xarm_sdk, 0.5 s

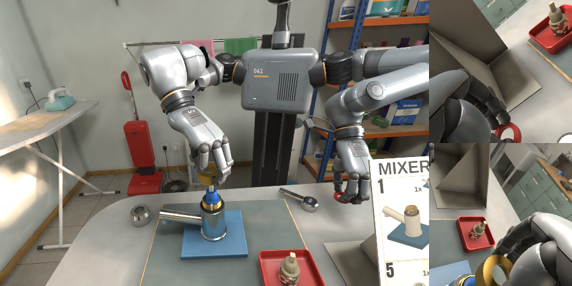R 668 -68 208, 1 2 -100, 46 89 2, 42, tips 17 14 123, 26 73 125, 6 73 125, -13 42 57. L 500 222 86, -1 0 -100, -92 -39 0, 19, tips 17 -27 123, 25 -61 123, 6 -65 124, -13 -42 57. Base. Camera 985 70 453, -82 -33 -46, -35 94 -4
right.set_servo_cartesian([667.9, -67.6, 208.0, 178.9, 0.0, 152.9])
right.set_gripper_position(370)
right.move_thumb(16.5, 14.3, 123.4)
right.move_index(25.8, 72.5, 125.0)
right.move_middle(5.6, 72.7, 124.5)
right.move_ring(-13.5, 42.1, 57.1)
left.set_servo_cartesian([500.2, 222.4, 86.5, 179.7, 0.2, -67.2])
left.set_gripper_position(171)
left.move_thumb(16.9, -27.3, 122.7)
left.move_index(24.8, -61.0, 123.4)
left.move_middle(5.6, -65.2, 124.3)
left.move_ring(-13.5, -42.1, 56.8)
base.move(0.0, 0.0, 0.0)

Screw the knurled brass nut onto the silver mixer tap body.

right.set_servo_cartesian([669.0, -66.0, 188.1, 179.4, -0.1, 152.9])
right.set_gripper_position(240)
right.move_thumb(17.8, 33.2, 120.4)
right.move_index(24.9, 61.4, 122.8)
right.move_middle(5.6, 62.4, 121.6)
right.move_ring(-13.3, 41.4, 57.7)
left.set_servo_cartesian([499.6, 222.8, 86.6, 179.7, 0.2, -67.2])
left.set_gripper_position(43)
left.move_thumb(18.6, -39.0, 119.2)
left.move_index(24.4, -56.3, 121.5)
left.move_middle(5.6, -57.3, 121.4)
left.move_ring(-13.4, -42.1, 56.7)
